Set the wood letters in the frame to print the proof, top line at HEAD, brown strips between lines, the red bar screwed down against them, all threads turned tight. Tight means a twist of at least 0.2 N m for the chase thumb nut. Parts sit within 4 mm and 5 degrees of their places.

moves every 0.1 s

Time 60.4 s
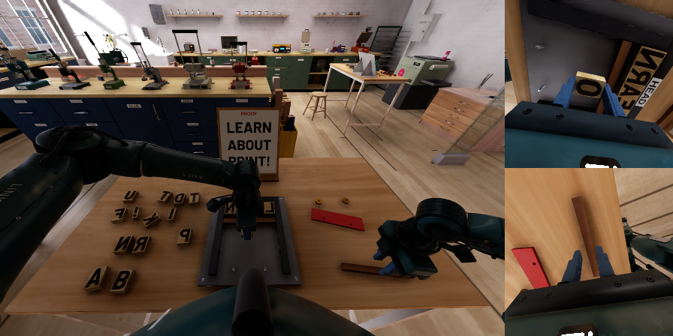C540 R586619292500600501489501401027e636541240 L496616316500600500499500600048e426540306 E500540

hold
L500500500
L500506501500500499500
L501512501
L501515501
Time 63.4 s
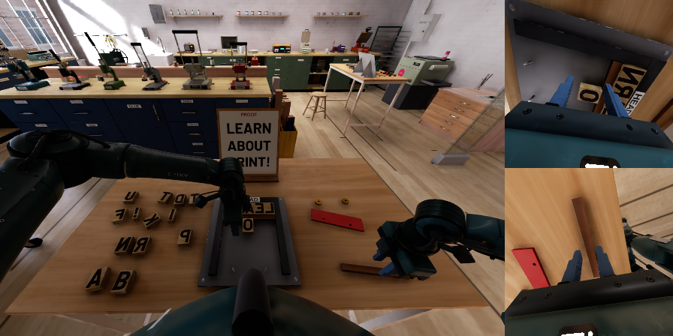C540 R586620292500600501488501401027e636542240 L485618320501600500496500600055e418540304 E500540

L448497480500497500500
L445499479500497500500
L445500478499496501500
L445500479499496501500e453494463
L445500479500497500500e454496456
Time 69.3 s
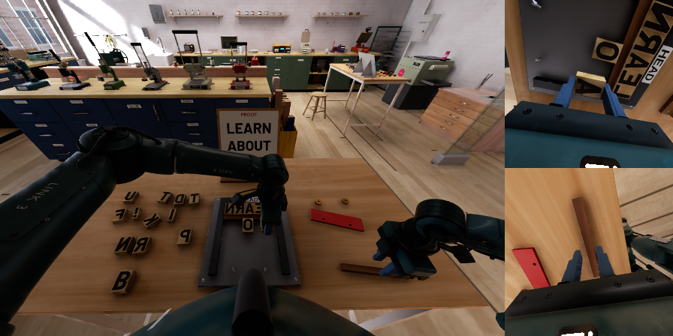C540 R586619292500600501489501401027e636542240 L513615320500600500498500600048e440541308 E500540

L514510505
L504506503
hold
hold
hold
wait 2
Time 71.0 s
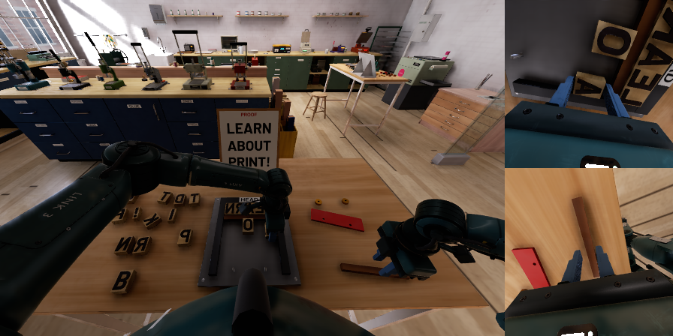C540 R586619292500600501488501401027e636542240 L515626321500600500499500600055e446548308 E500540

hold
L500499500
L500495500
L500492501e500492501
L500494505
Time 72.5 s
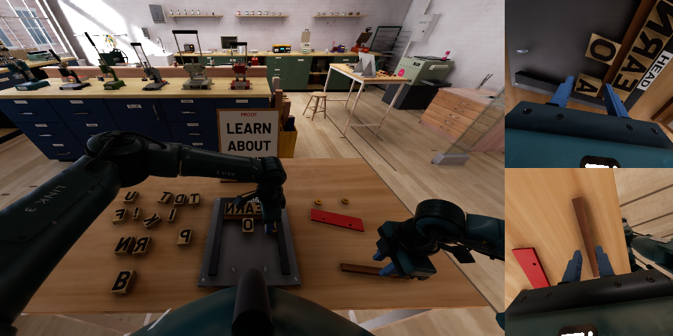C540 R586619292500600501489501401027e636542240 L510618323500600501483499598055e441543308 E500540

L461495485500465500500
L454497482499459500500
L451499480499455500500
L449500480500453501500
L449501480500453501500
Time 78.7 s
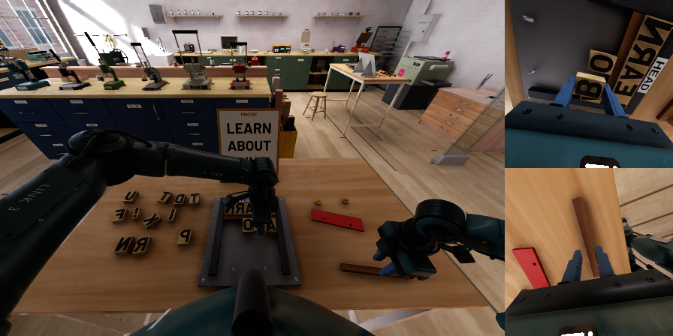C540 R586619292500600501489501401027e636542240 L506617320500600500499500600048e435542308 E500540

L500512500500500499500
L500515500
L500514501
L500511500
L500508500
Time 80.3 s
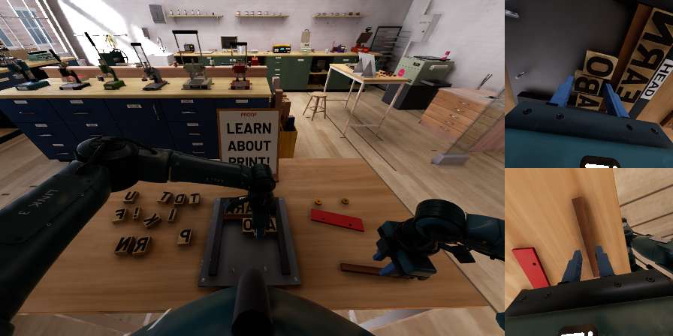C540 R586619292500600501488501401027e636542240 L506623323501600500499500600055e436546308 E500540

L500501507
L500501505
L500499503
L500494501
L498490501
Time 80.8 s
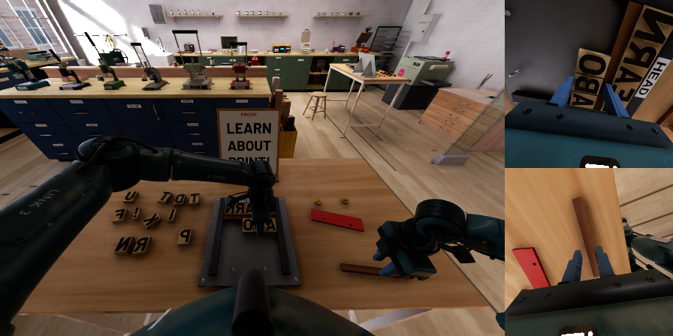C540 R586619292500600501489501401027e636542240 L506622325501600500499500600055e436545308 E500540

L488489503
L475489507
L459492511500499500500
L447496513
L441498515500499500500
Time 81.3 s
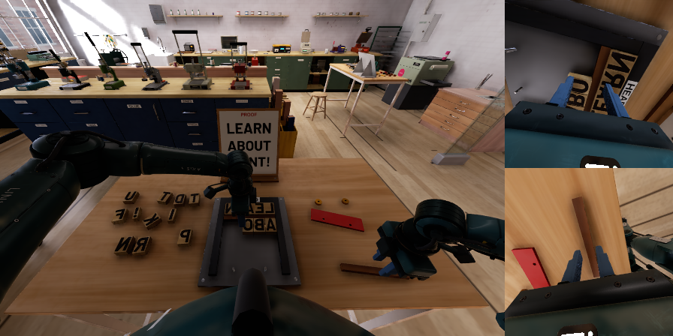C540 R586619292500600501489501401027e636542240 L489618329501600500498500600055e421542305 E500540

L439499516
L439500515e459492481
L439500515500499501500e464493480
L439500516
L439501516
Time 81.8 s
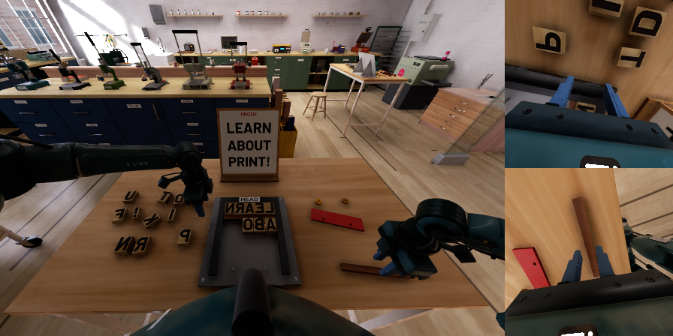C540 R586619292500600501489501401027e636542240 L454617337500600501497499600055e398539294 E500540

L439501515499499500500
L439500515
L439500516500499501500
L439500516
L440499516e490499489
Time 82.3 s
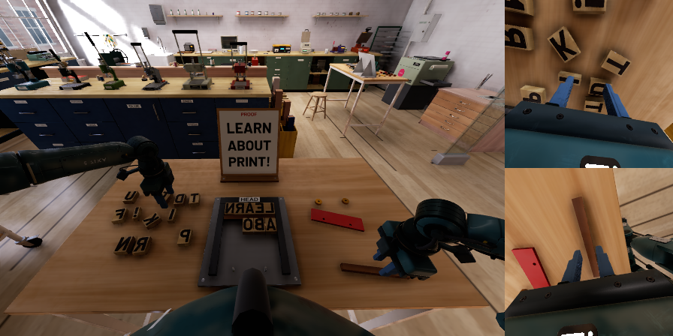C540 R586619292500600501488501401027e636542240 L420617345500600500495500600055e387540283 E500540

L440500516500499500500e494498493
L439501516
L440502515
L446505514
L455508512501499501500
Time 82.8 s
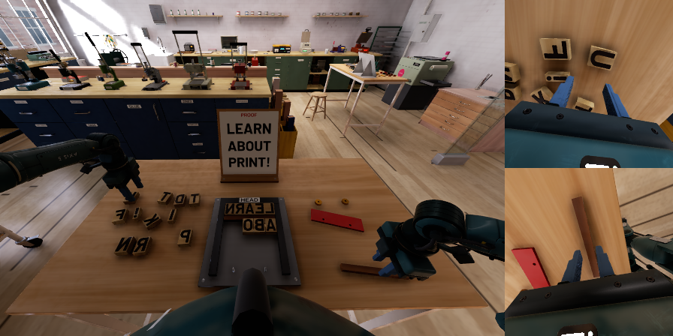C540 R586620292500600501488501401027e636542240 L387619353501600499494501600055e386542282 E500540

L471510508
L486510505
L496506503
L499502500
L500500500
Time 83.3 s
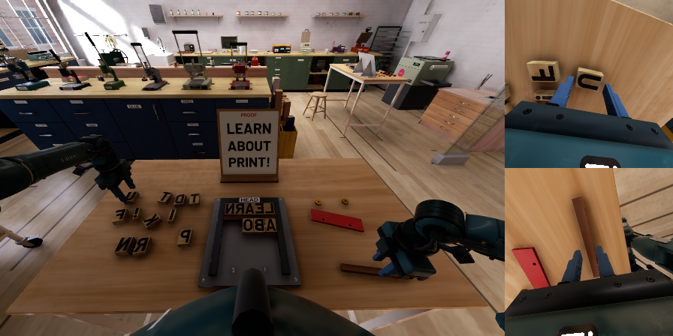C540 R586620292500600501488501401027e636542240 L379623355500600500493500600055e389546285 E500540

L500500500
L501501500
L501505500500501500500
L501510500
L501512500
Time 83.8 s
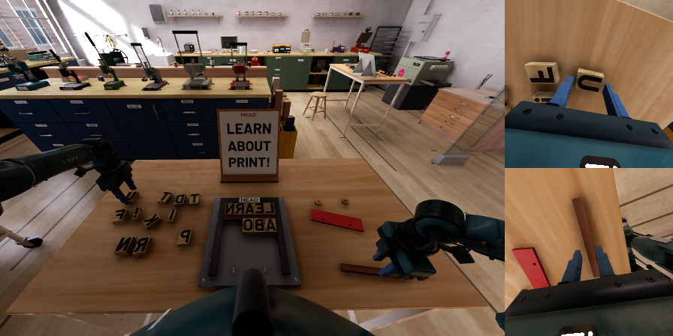C540 R586620292500600501488501401027e636542240 L379625355500600500494500600055e389547285 E500540

L500511500
L500508500
L500505500500500500488
hold
hold
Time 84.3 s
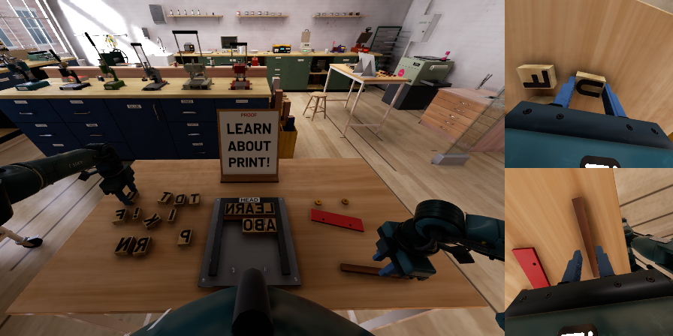C540 R586620292500600501488501401027e636542240 L379629355500600500494500600049e390549286 E500540

hold
L500499500
L500494500500500500494
L500487500
L502478499
L506471498
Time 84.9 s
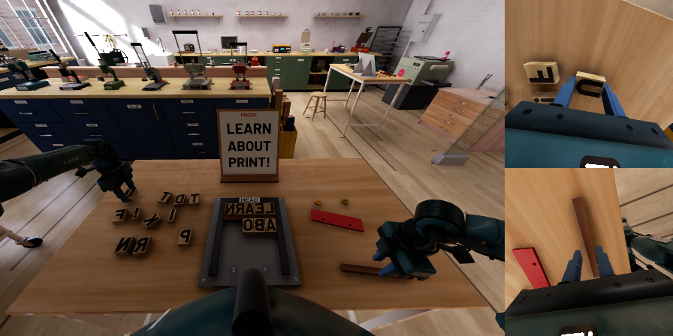C540 R586620292500600501488501401027e636542240 L379623355500600500494500600048e388546284 E500540

L518472494
L532478489
L544486484500501500500
L552492481
Re500501500 L556497480e498492498
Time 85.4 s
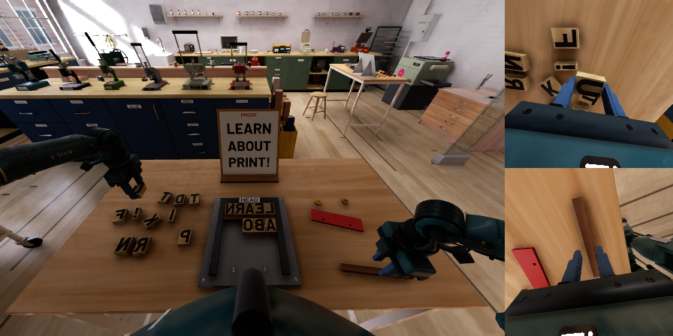C540 R586620292500600501488501401027e636542240 L399613349499600501495499600048e383539278 E500540

L557499481499501499500
L558500481
L557500480
L557500480
L557500481500501500500
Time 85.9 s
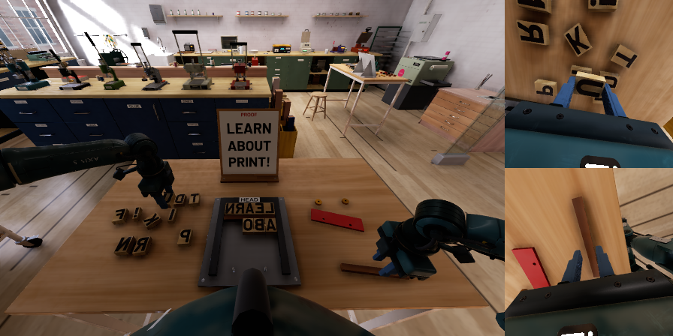C540 R586619292500600501489501401027e636542240 L430612339500600500496500600048e386537282 E500540

L557501481e520498520
L556501481e522497521
L556500481499501499500e527499523
L556500480
L556501480
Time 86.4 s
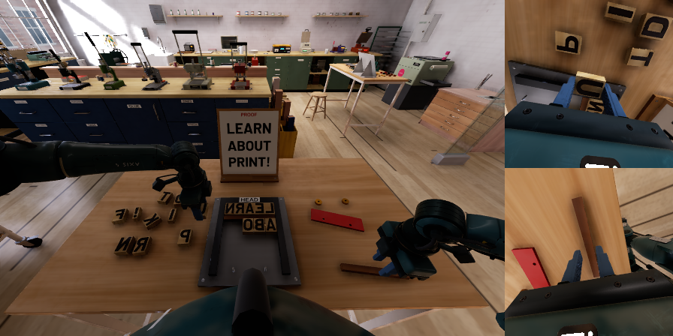C540 R586619292500600501489501401027e636542240 L459612329500600500498500600048e399537294 E500540

L555502481
L549505484500501500500
L540508487
L525510491
L512510496
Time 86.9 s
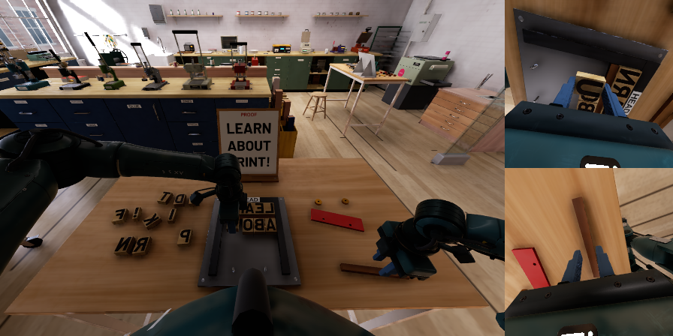C540 R586619292500600501489501401027e636542240 L486616320499600500499500600048e416540303 E500540

L504506499
hold
hold
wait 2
L499500500
hold
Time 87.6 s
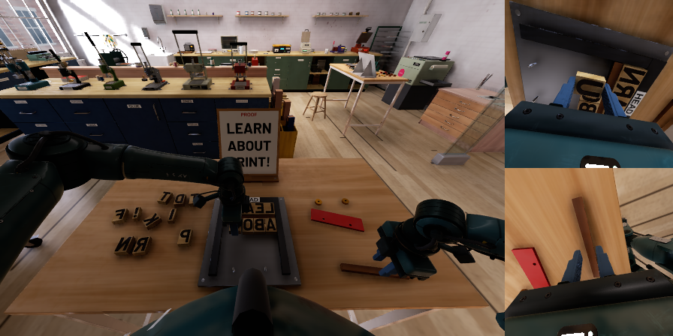C540 R586619292500600501488501401027e636542240 L487617320500600500499500600048e417541304 E500540

hold
hold
L500506500501500500500
L501513500
L501515499
L502512500
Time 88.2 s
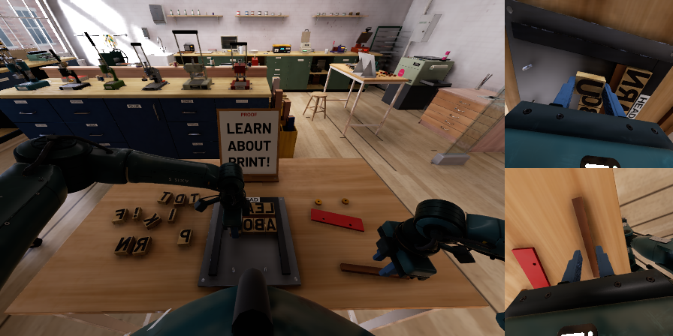C540 R586619292500600501488501401027e636542240 L487622320500600500499500600048e418543304 E500540

L504508500
L505504500
L504503500
L502503500
L501503500
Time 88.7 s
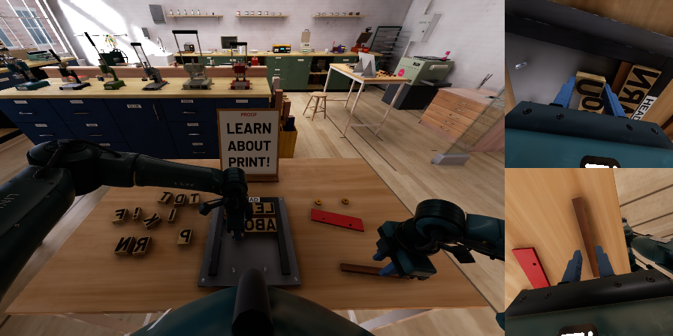C540 R586619292500600501488501401027e636542240 L489625320500600501499499600048e420545304 E500540

L500503500500500500510e502497501
L500502500500500500507e502497501
hold
hold
L500499500
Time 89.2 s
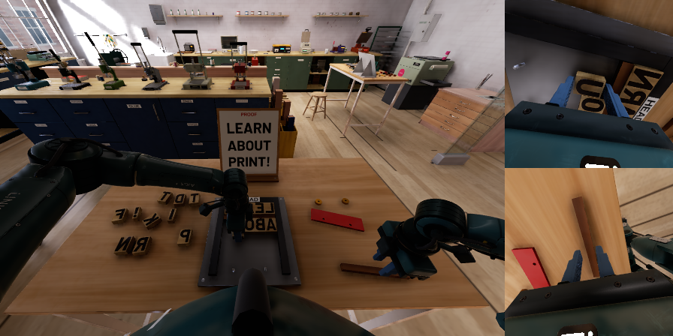C540 R586619292500600501489501401027e636542240 L489625320500600501499499600055e421545305 E500540

L500496500
L500493501
L500495505
L500498509
L500500509
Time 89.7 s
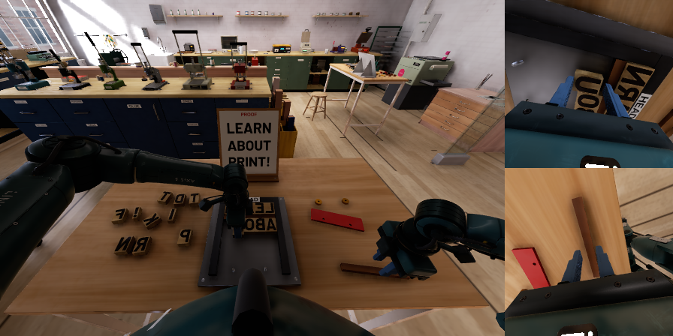C540 R586619292500600501488501401027e636542240 L489623323500600501499499600055e421543305 E500540

L500500507
L500500504
L500500503
L500496502
L498491501
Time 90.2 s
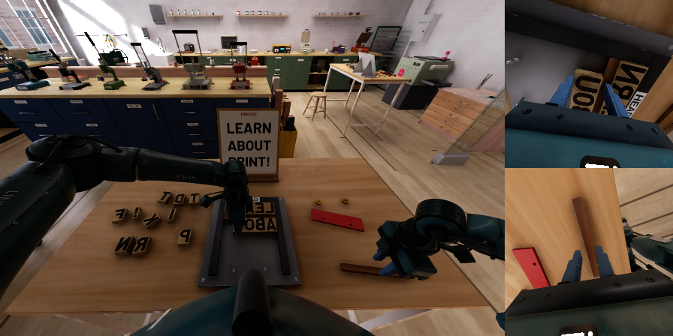C540 R586619292500600501488501401027e636542240 L489622324500600501499499600055e421543305 E500540

L489488504500501500500
L478489509500502500500
L465492515500502500500
L455495520500503500500
L448498522500504500500
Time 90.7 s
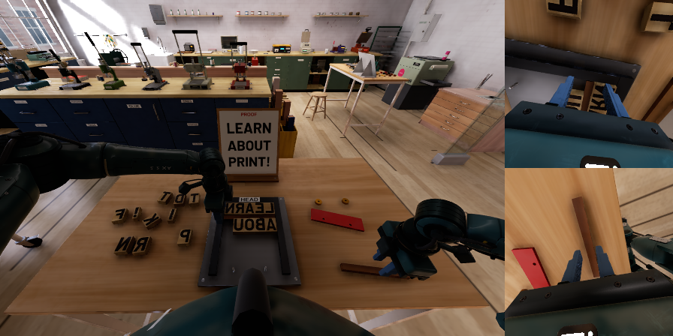C540 R586619292500600501489501401027e636542240 L471617332500600501503499600055e410540300 E500540

L446499523500504500500
L445500524500504500500
L445500524500504500500
L445500524500504500500e482496487
L445500523500504501500e486496489
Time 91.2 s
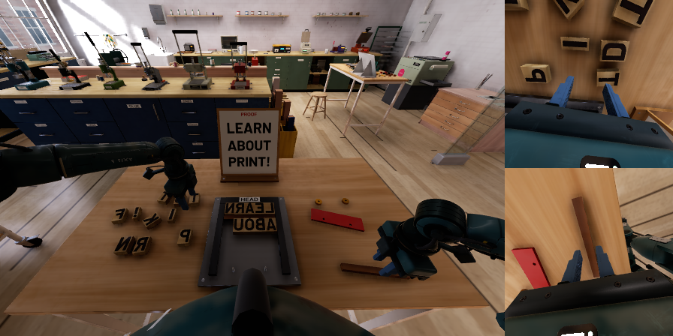C540 R586619292500600501488501401027e636542240 L440617345500600500511500599055e395539291 E500540

L445501523500504501500
L447503523500504500500
L453505521500504500500
L461508517500503501500
L475510510500502501500
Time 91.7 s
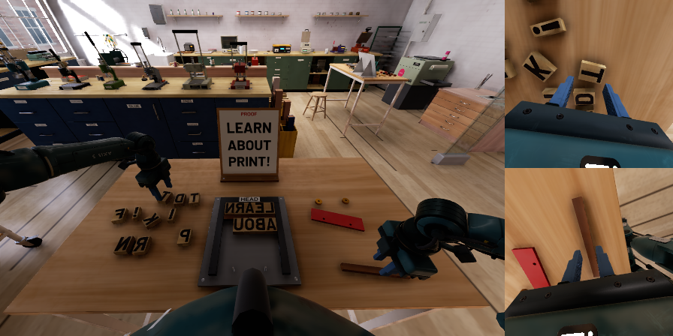C540 R586619292500600501489501401027e636542239 L414620355500600500517500599055e392541288 E500540

L488510505
L496506502
hold
hold
hold
hold
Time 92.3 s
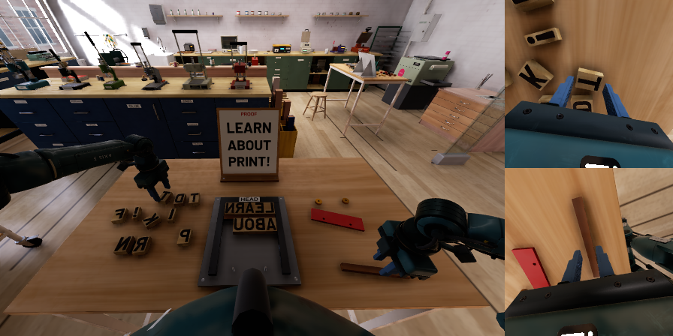C540 R586619292500600501488501401027e636542239 L413622356499600500518500598055e392543288 E500540

L501505501
L501510500
L501511500
L500510500
L500508500
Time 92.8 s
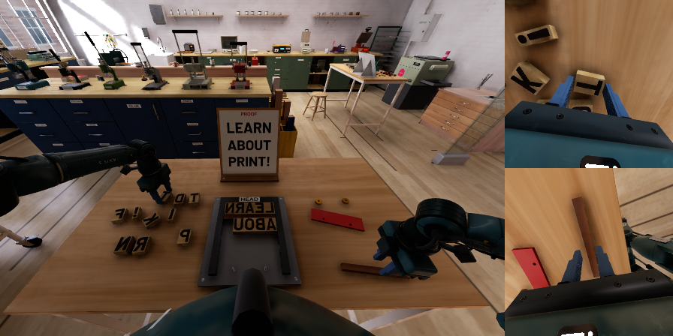C540 R586619292500600501489501401027e636542239 L413627356499600500518500598055e393545289 E500540

L500505500500500500488
hold
hold
hold
L500499500
L500494500500500500494
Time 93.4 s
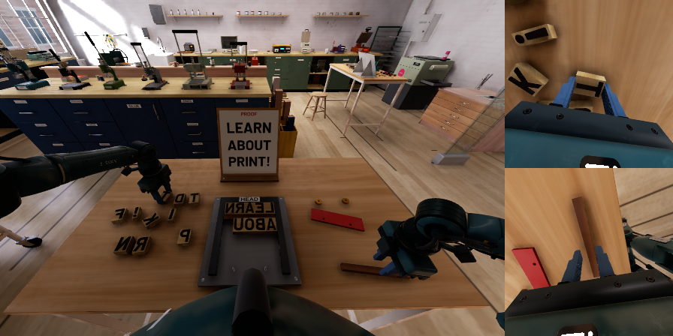C540 R586619292500600501489501401027e636542239 L413627356499600500518500598048e393545289 E500540

L500487500
L501477499
L506471496
L518473490500499500500
L530479483500497500500
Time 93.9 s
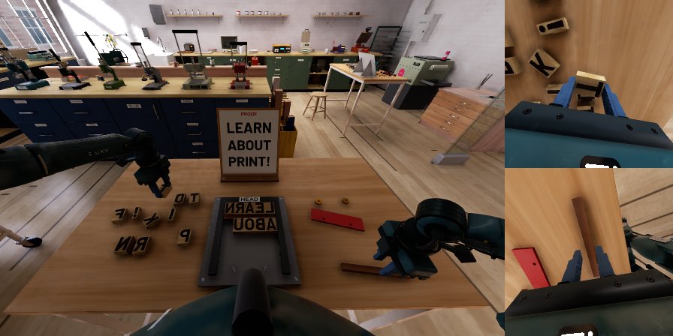C540 R586619292500600501488501401027e636542239 L419614353499600500516500599048e390540287 E500540

L542486476500496500500e497489499
L549492472499496500500e503490502
L552497470499496499500
L553500470500496499500
L552500471500495500500
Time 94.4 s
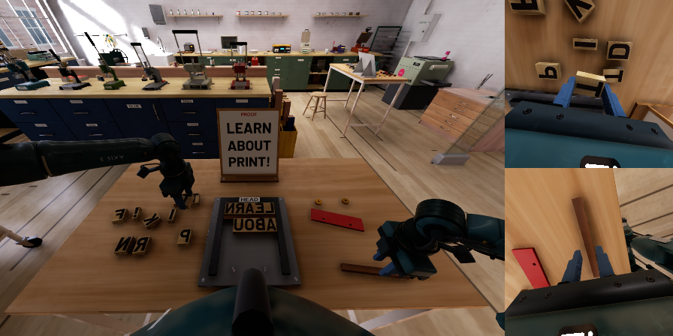C540 R586619292500600501488501401027e636542240 L446612337500600501509499600048e392536289 E500540

L552500470499495500500
L552501470499496499500
L551503471500496499500e524500517
L545506475500496500500e526500517
L537508479500496500500
